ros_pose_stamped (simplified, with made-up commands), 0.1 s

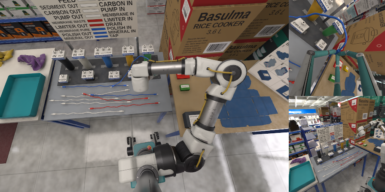R 626 -142 1041, 70 -36 -61, -3 -87 49, 5, tips 0 -10 197, 0 8 196, -6 7 197. Base. Camera 155 -15 1740, 35 -6 -93, -16 -99 0
pose: {position: {x: 0.6263, y: -0.1423, z: 1.0410}, orientation: {x: 0.893, y: 0.085, z: 0.372, w: 0.239}}
gripper: {position: 0.0052}
thumb: {thumb_x: 0.0000, thumb_y: -0.0095, thumb_z: 0.1966}
index: {index_x: -0.0001, index_y: 0.0084, index_z: 0.1956}
middle: {middle_x: -0.0063, middle_y: 0.0066, middle_z: 0.1974}
base: {forward: 0.0000, left: 0.0000, turn_left: 0.000}

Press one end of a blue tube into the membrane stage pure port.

pose: {position: {x: 0.6940, y: -0.1226, z: 1.0546}, orientation: {x: 0.876, y: 0.021, z: 0.442, w: 0.192}}
gripper: {position: 0.0555}
thumb: {thumb_x: 0.0000, thumb_y: 0.0253, thumb_z: 0.1803}
index: {index_x: -0.0331, index_y: -0.0189, index_z: 0.1716}
middle: {middle_x: 0.0331, middle_y: -0.0193, middle_z: 0.1710}
